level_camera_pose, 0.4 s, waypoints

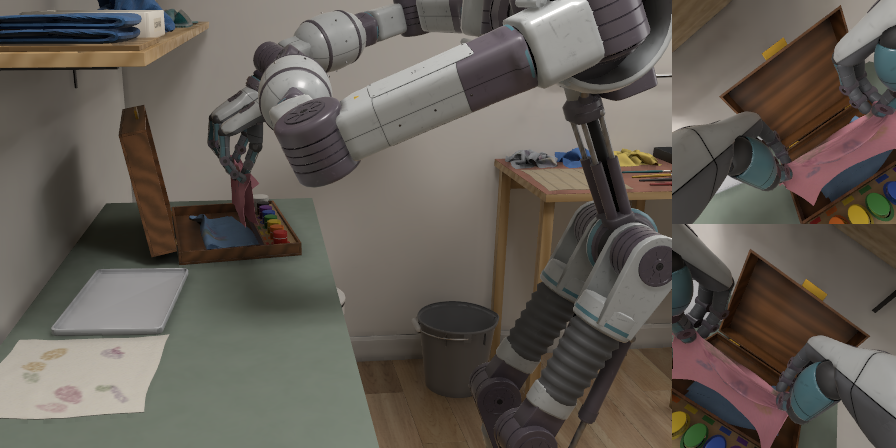R -252 370 1808, 0 100 0, -96 0 -28, 0, tips 23 52 150, 30 69 153, 6 67 152. L -205 369 1626, 1 100 -1, 98 -1 20, 0, tips 24 -56 152, 31 -75 153, 6 -63 155. Base. Camera 553, 0 29 96, 100 0 0
R437593702500600500404500472000t500500500i500500500m500500500 L449592656501600499598499520000t500500500i500500500m500500500 B500500500

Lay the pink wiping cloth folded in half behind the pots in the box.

R434593710500600500404500472000t502517493i499487495m500498499 L446593664500600500598500519000t500477490i499509497m500509495
